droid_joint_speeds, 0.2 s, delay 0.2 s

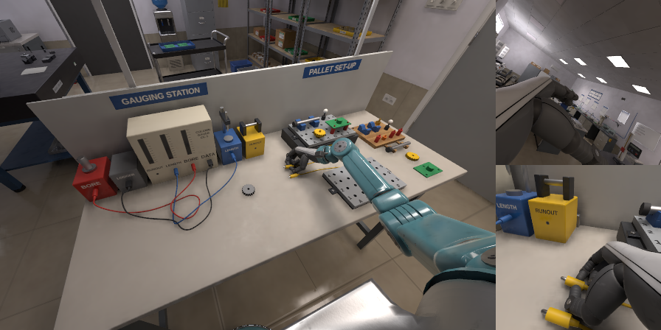R joints 29 37 -3 64 76 -57 -7, 561 -380 -2, 6 60 -80, 100 -10 0, 1, tips 18 34 106, 18 57 108, 7 44 69. L joints 103 127 6 144 88 -94 120, 142 417 633, 99 12 -4, 10 -92 -37, 96, tips 15 12 123, 21 -106 124, 4 -106 125. Torso joints 335. Base. Head -22 45. Camera 134 -31 543, 66 -27 -71, -38 -93 0

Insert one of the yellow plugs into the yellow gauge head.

[-0.14, 0.15, 0.02, 0.63, -0.38, 0.03, 0.92, 1.00, 0.000, 0.000, 0.000, 0.000, 0.000, 0.000, 0.000, 0.000, -0.009, -0.01, 0.00, 0.00, 0.00, 0.00, 0.00, 0.00, 0.00, 0.000, 0.000, 0.000, 0.000, 0.000, 0.000, 0.000, 0.000, 0.000, 0.000, 0.000, 0.000, 0.00, 0.00, 0.00]
